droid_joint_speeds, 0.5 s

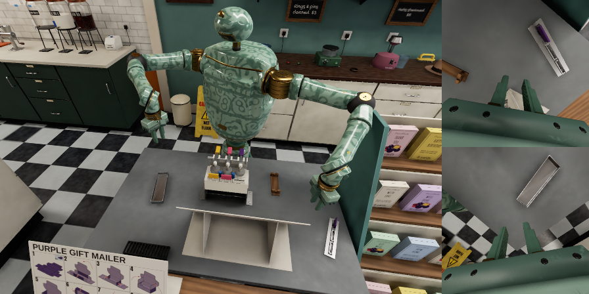R joints 102 33 -103 102 -115 96 -52, 459 -137 235, -1 0 -100, 100 1 -1, 30. L joints 88 103 -109 103 108 -77 -18, 270 573 129, 0 -1 -100, 65 76 -1, 27. Torso joints 385. Base. Camera 898 569 858, -60 -46 -66, -62 79 1

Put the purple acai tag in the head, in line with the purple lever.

[0.00, 0.00, 0.00, 0.00, 0.00, 0.00, 0.00, 0.73, -0.18, -0.03, -0.08, -0.58, 0.24, 0.30, 0.62, 0.76, 0.000, 0.000, 0.000, 0.000]
